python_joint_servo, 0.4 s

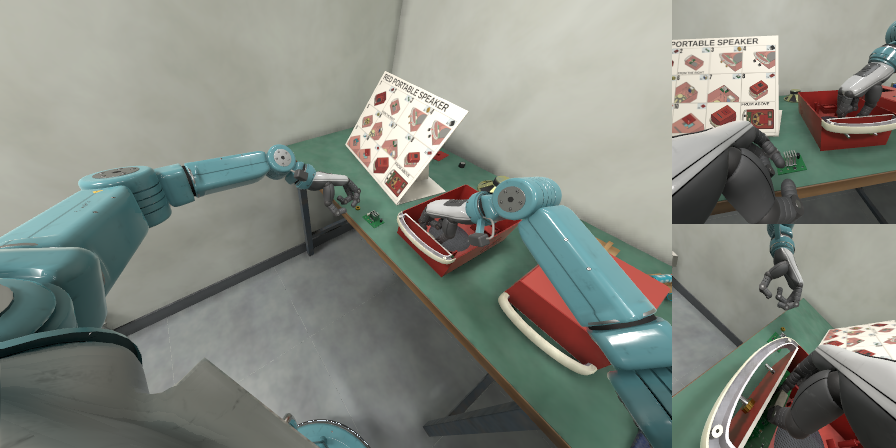R joints 72 9 -51 70 59 -70 -17, 615 9 50, 1 1 -100, 48 87 1, 8, tips 14 32 123, 15 66 125, 7 45 63. L joints 74 56 -72 81 120 -41 -7, 597 223 57, -16 -62 -77, -94 33 -6, 9, tips 17 -30 106, 17 -65 108, 6 -43 74. Torso joints 205. Base. Head 29 46. Camera 182 38 479, 61 33 -72, 48 -88 0
right.servo_j([1.258, 0.158, -0.892, 1.230, 1.031, -1.226, -0.298])
right.gripper.move(0.008)
right.move_thumb(0.014, 0.032, 0.123)
right.move_index(0.015, 0.066, 0.125)
right.move_middle(0.007, 0.045, 0.063)
left.servo_j([1.300, 0.969, -1.264, 1.406, 2.099, -0.715, -0.117])
left.gripper.move(0.009)
left.move_thumb(0.017, -0.030, 0.106)
left.move_index(0.017, -0.065, 0.108)
left.move_middle(0.006, -0.043, 0.074)
torso.move(0.205)
base.move(0.000, 0.000, 0.000)
head.move(0.503, 0.807)

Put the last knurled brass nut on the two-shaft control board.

right.servo_j([1.247, 0.156, -0.900, 1.220, 1.028, -1.221, -0.304])
right.gripper.move(0.000)
right.move_thumb(0.021, 0.075, 0.099)
right.move_index(0.025, 0.022, 0.100)
left.servo_j([1.416, 0.807, -1.261, 1.148, 2.031, -0.984, -0.368])
left.move_index(0.017, -0.064, 0.108)
